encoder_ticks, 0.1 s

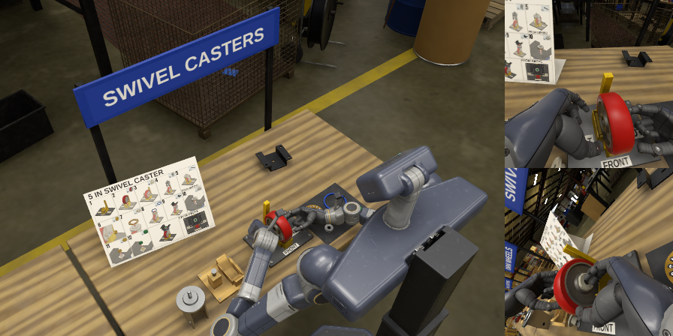R joints 100 28 -124 97 112 -30 5, 424 -24 86, 0 100 -3, 98 0 -21, 48, tips 15 15 124, 24 78 125, 6 78 125, -10 40 66, -21 39 60. L joints 64 56 -101 118 36 -55 83, 441 67 105, 0 -60 -80, -99 -13 10, 38, tips 15 -11 124, 15 -85 125, 6 -44 74, -10 -40 66, -21 -39 59. Torso joints 572. Base. Camera -303 736 1472, 55 -43 -72, -63 -78 -1
3182,2370,638,3147,3326,1711,2105,48,15,15,124,24,78,125,6,78,125,-10,40,66,-21,39,60,2772,2681,893,3395,2452,1418,2990,38,15,-11,124,15,-85,125,6,-44,74,-10,-40,66,-21,-39,59,572,0,0,2048

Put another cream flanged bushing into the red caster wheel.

3181,2369,638,3146,3325,1710,2105,49,15,15,124,23,79,126,7,80,126,-10,40,65,-21,39,60,2755,2681,898,3397,2435,1394,3001,32,15,-12,124,15,-82,125,6,-44,74,-10,-41,65,-21,-39,59,572,0,0,2048
